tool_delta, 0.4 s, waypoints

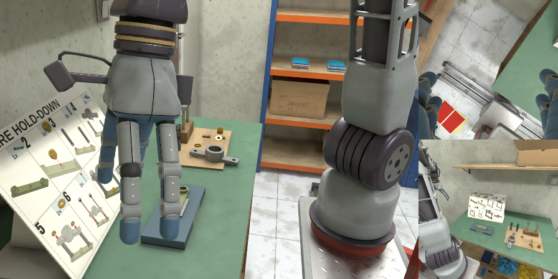R -75 224 334, -9 97 -21, -40 16 90, 126, tips 18 -74 147, 18 74 147, -18 74 147, -18 -74 147. Base. Camera 533, 1 42 91, 100 -3 0

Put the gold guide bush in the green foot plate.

R483515600500500500500 B500500500
